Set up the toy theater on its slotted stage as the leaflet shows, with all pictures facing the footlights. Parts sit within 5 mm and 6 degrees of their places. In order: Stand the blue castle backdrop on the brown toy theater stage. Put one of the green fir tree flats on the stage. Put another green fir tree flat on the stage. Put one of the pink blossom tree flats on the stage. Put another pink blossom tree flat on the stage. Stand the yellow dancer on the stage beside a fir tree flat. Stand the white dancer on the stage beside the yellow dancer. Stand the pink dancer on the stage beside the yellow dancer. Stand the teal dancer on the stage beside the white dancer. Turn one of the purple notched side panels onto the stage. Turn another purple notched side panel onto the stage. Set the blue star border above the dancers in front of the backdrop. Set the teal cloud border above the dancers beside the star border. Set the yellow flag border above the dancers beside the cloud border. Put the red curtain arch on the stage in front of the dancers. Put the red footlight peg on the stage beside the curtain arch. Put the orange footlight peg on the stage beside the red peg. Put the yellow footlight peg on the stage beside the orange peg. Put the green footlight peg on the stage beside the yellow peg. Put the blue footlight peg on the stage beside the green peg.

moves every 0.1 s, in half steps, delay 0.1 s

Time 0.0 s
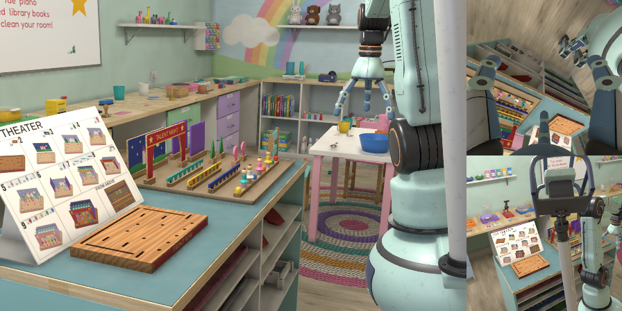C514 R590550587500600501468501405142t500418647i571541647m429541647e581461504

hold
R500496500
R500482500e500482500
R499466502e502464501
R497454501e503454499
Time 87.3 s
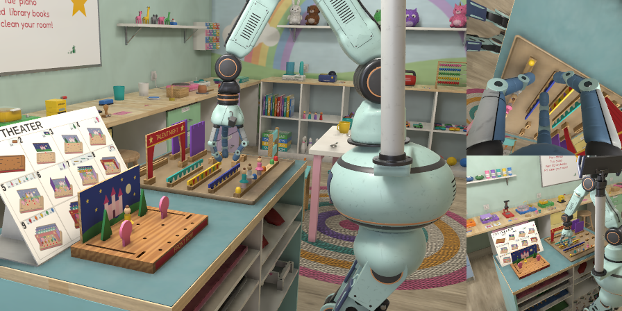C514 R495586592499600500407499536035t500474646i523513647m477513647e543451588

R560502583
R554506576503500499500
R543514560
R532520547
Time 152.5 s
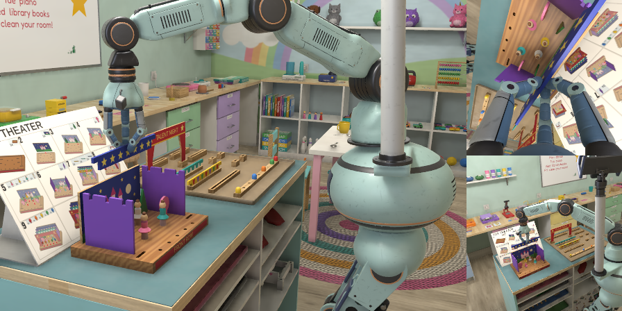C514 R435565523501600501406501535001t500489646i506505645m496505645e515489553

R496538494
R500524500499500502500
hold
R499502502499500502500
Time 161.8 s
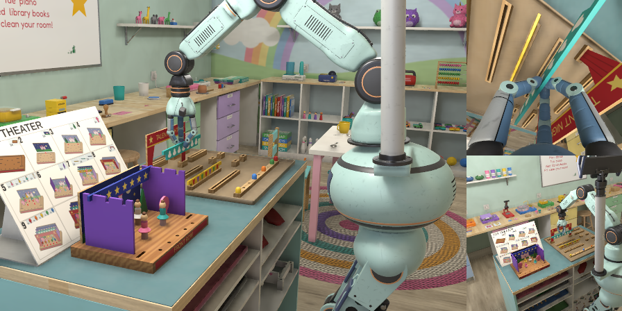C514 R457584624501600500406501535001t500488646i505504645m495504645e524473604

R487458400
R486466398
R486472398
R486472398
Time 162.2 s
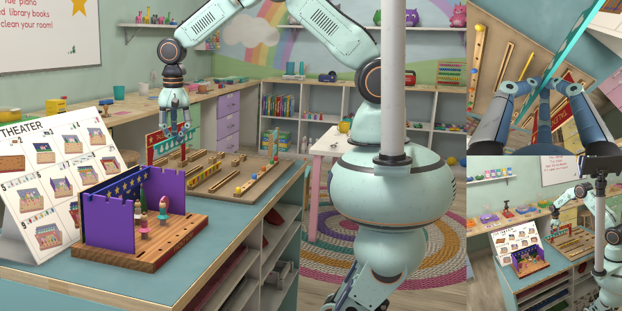C514 R454575602501600500406501535001t500488646i505504645m495504645e526467593

R486472396499500502500
R486472396
R486472398
R486472398
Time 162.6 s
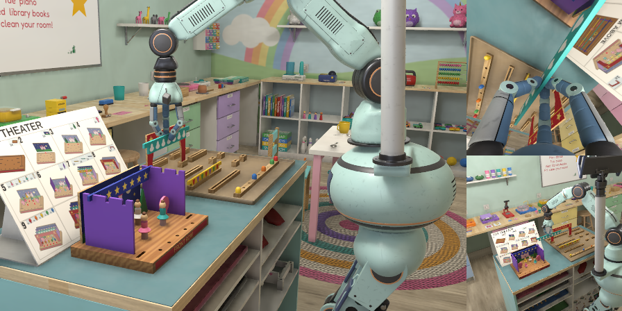C514 R451569579501600500406500535001t500488646i505504645m495504645e527465583

R486472396
R486472396
R486472396499500502500
R486474396
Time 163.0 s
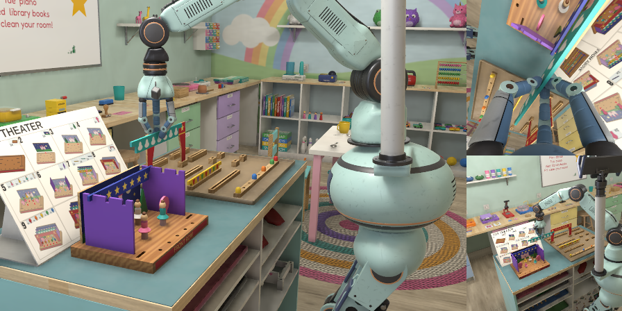C514 R448562556500600500406500535001t500488646i505504645m495504645e526466573

R485476395
R485486393
R485500395
R488520407
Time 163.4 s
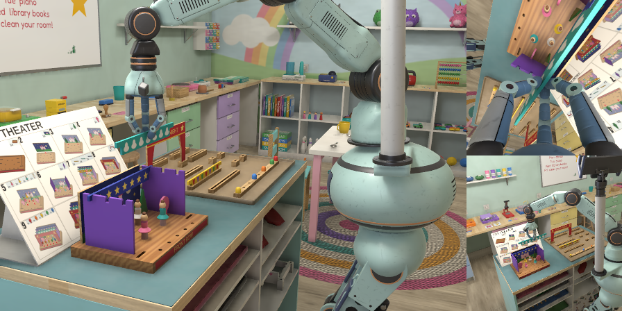C514 R445558532500600500406500535001t500488646i505504645m495504645e524471562

R490540424
R492552453499500502500
R495556476
R499546493
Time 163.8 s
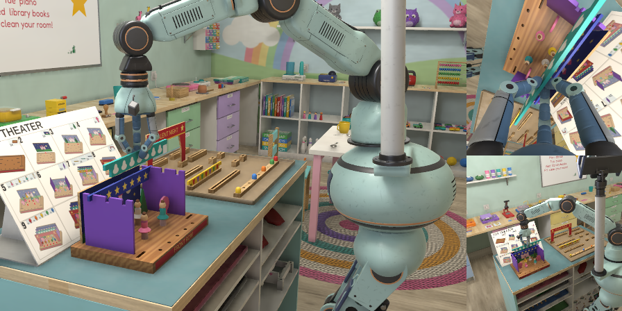C514 R443567518500600500406500535001t500488646i505504645m495504645e520481552

R501534498
R500518500
hold
hold
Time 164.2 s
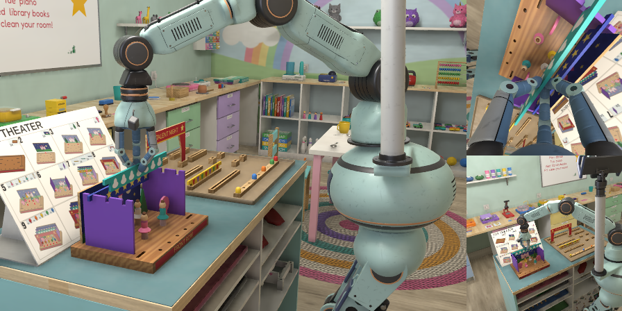C514 R443574517500600500406500535001t500488646i505504645m495504645e519484551

hold
R500510500498498499500
R500520500497498497500
R500518500
R498510499
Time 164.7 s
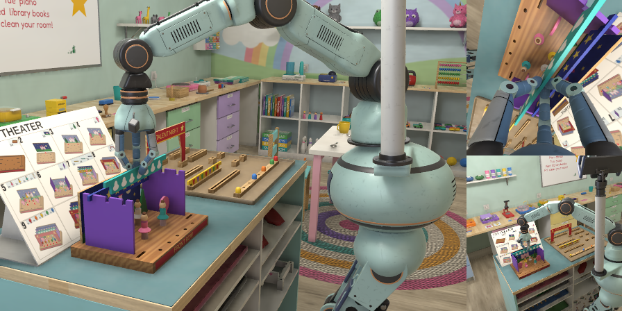C514 R443576517501600499406501534001t500488646i505504645m495504645e518485551

R500512500
R500518500
R500518500
R500516500
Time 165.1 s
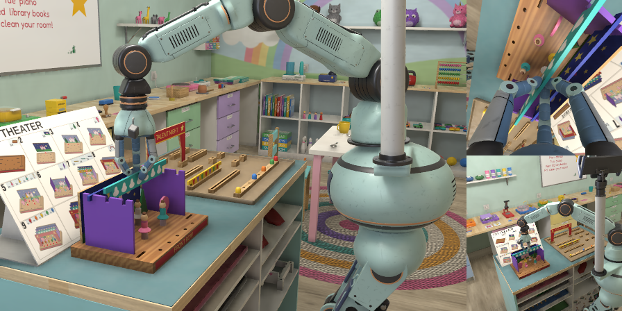C514 R443579517501600499406501534001t500488646i505504645m495504645e517487551

R500514500
R500514500
R500512500
R500510500
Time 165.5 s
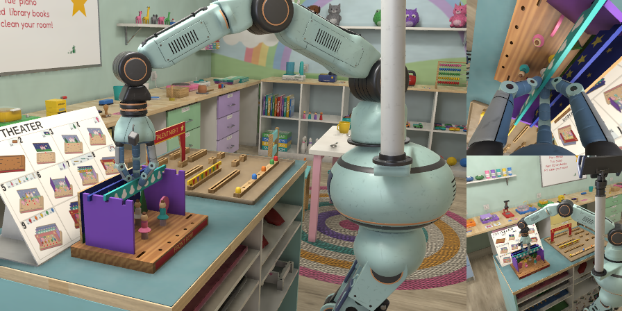C514 R443582517501600499406501535001t500488646i505504645m495504645e516488551

R500506500
hold
hold
Rt500511495i487492492m512492492
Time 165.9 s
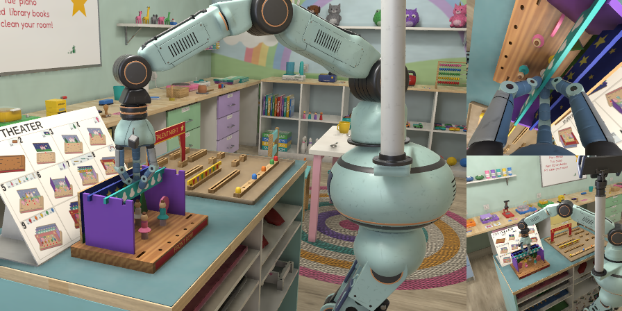C514 R443584517501600499406501535001t500488646i505504645m495504645e516489551

Rt500499500i499500500m501500500
Rt500498500i502501500m498501500
Rt500496500i503502500m497502500
Rt500491500i509505500m491505500
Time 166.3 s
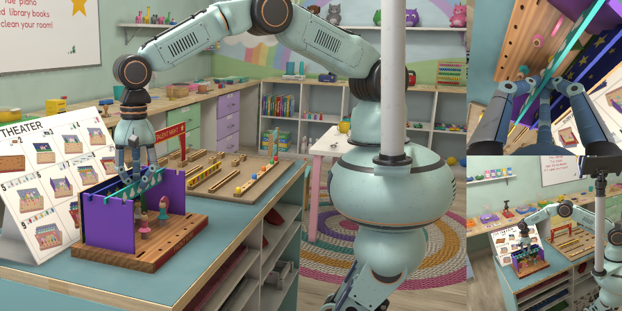C514 R443583517501600499406501535005t500485647i507506646m493506646e516489551

Rt500491499i509504500m491504500
Rt500497500i508503501m492503501
hold
R500492500t500502500i503501500
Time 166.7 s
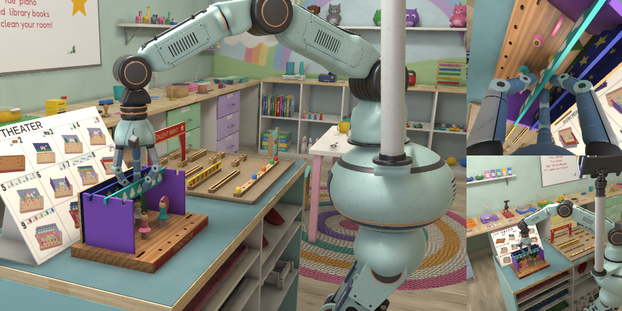C514 R443584517501600499406501535023t500478647i516509646m484509646e516489551

R500476500
R501458507m499501500
R504444517
R511448540
